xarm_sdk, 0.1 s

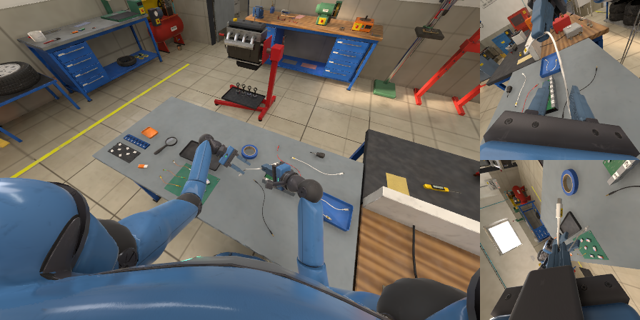R 491 -35 296, 63 60 -49, -47 -22 -86, 3. L 526 58 220, -28 -88 -38, -73 45 -52, 40. Base. Camera 102 12 873, 58 10 -81, 16 -99 0
right.set_servo_cartesian([490.9, -34.9, 296.1, -120.0, 8.2, -51.0])
right.set_gripper_position(24)
left.set_servo_cartesian([525.6, 57.8, 219.6, -125.7, -50.0, -168.5])
left.set_gripper_position(363)
base.move(0.0, 0.0, 0.0)

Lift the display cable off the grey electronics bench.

right.set_servo_cartesian([491.2, -35.1, 296.0, -120.0, 8.2, -51.0])
right.set_gripper_position(4)
left.set_servo_cartesian([521.6, 58.5, 216.1, -128.3, -52.7, -165.3])
base.move(0.1, -0.1, 0.0)
